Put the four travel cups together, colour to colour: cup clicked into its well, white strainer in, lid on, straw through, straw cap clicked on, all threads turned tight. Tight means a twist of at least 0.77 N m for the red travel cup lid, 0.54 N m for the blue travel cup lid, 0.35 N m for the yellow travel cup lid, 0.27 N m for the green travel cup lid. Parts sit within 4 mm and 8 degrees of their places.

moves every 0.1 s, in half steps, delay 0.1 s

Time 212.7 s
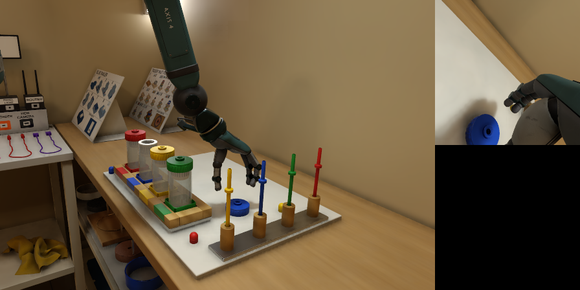C517 R513587442506599484589502545073t515503624i521590625m504591625e453453426

R506504498497498499500
R500500500
R500498500500500500500
R498502501
R500514500
R500528500
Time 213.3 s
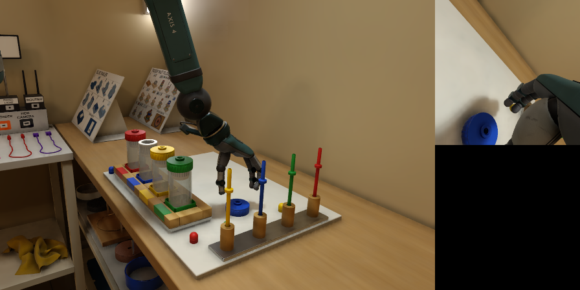C517 R514588442506598483589502545073t515503624i521590625m504591625e454454426

R500542500
R498552501
R501546502
R500532500
R498514501
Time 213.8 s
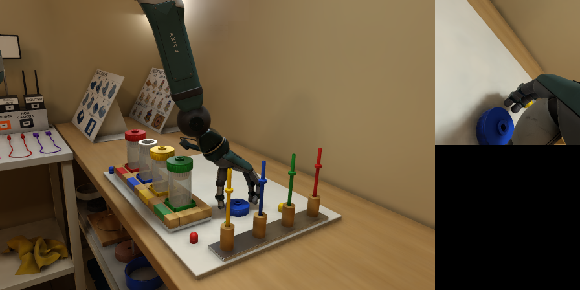C517 R514599442506598483589502545073t515503624i521590625m504591625e456464427

R498504501
hold
hold
Rt500506500i500495500m500495500
hold
Rt500506500i500495500m500495500
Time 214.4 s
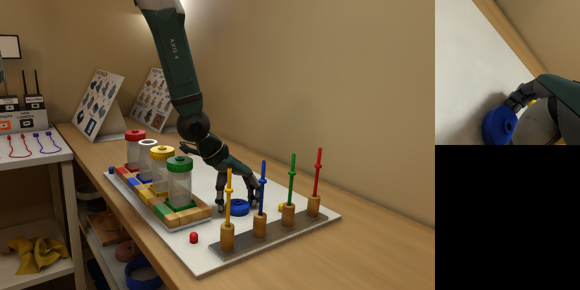C517 R514600442506598483589502545066t515507624i521588625m504587625e456465427

Rt500505500i500494500m500495500
Rt500505500m500495500
Rt500505500i500495500m500495500
Rt500504500i500495500m500495500
Rt500499500i500495500m501500500
Ri500495500m500501500
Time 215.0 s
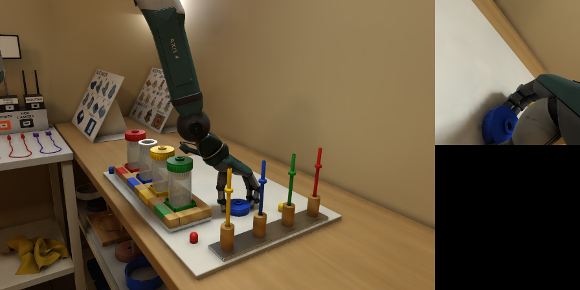C517 R514600442506598483589502545055t516511624i521581625m504581626e456465427

Rt500504500i500499500m500499500
Rt500509500i500497500m500497500
Rt500512499i500496499m500496499
R500492500t500510499
R502474499i500494500m500495499
R500446500
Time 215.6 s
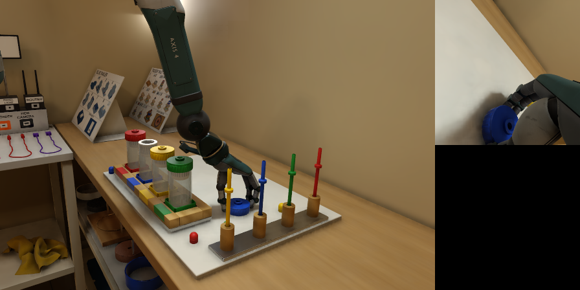C517 R514598442506598483589502545053t515513624i521581625m504581625e456462427

R498420501
R492404507500498500500
R482400517500496500500
R465408529500492500500
R448422541501490502500
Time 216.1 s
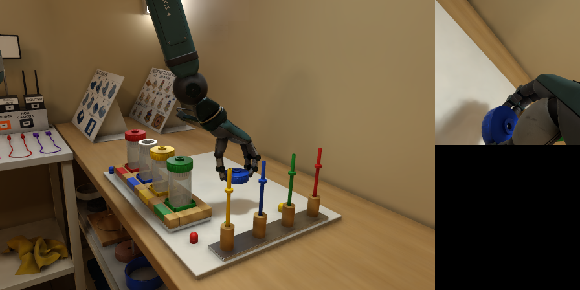C517 R510575445507598484588501548053t515513624i521580626m504581625e448441427

R433440550499486503500
R422458556499484503500
R414472559500482500500
R409478556500482500500
R406480553500482500500
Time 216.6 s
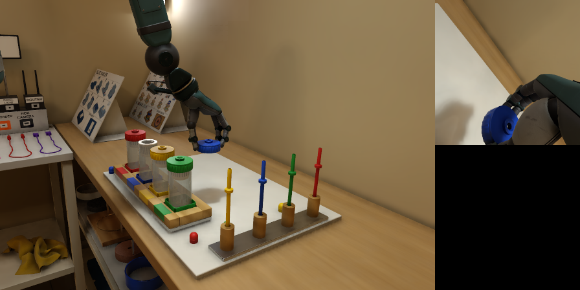C517 R489564458510598484580502560053t515513624i521580626m504581625e437428434

R405480549501480502500
R403480543501480502500
R399480538501480502500
R399482532500480500500
R400486528500480500500
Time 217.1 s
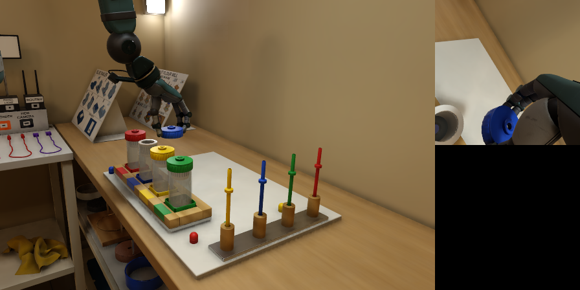C517 R464558468512598486568502573053t515513624i521580626m504581625e425419441

R420500521501484502500
R453518512501492502500
R481524506
R492516503
hold
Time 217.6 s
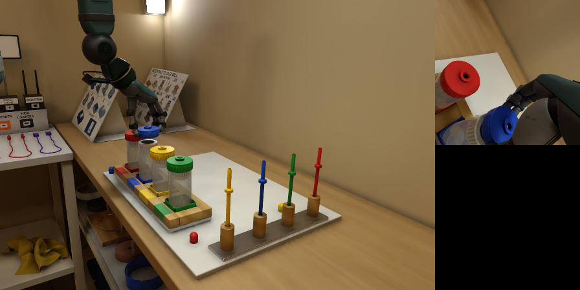C517 R453561470513598488562502578053t515513624i521580626m504581625e423420446

hold
R500500500
R502506499503502501500
R500514500505508503500
R500520500508510504500
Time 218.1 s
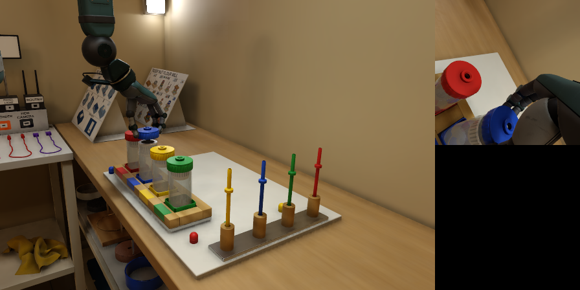C517 R452563470511599489564501577053t515513624i521580626m504581625e424422446

R500522500
R500524500503502501500
R500522500
R500516500t501510499i499494499
R500508500500500500500
